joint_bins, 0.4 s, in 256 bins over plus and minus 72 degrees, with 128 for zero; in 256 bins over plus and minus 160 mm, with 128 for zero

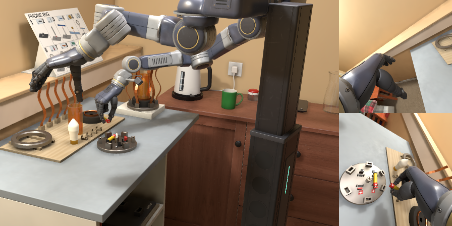R joints 7 58 -79 63 68 -49 -22, 523 106 83, 4 -1 -100, 32 95 0, 1, tips 15 36 124, 16 59 125, 6 45 63, -10 43 56, -22 42 52. L joints 10 94 84 120 -48 -101 -96, 312 517 321, 17 9 -98, -86 -47 -20, 96, tips 15 12 123, 21 -106 124, 4 -106 125, -13 -107 122, -28 -104 102. Torso joints 711. Base. Camera -532 1236 637, 53 -79 -32, -82 -57 4

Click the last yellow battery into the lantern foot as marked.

114 136 133 110 153 101 70 0 127 123 130 127 133 130 128 128 128 128 128 128 128 128 128 128 128 128 128 128 128 128 255 128 128 128 128 128 128 128 128 128 128 128 128 128 128 128 128 128 128 128
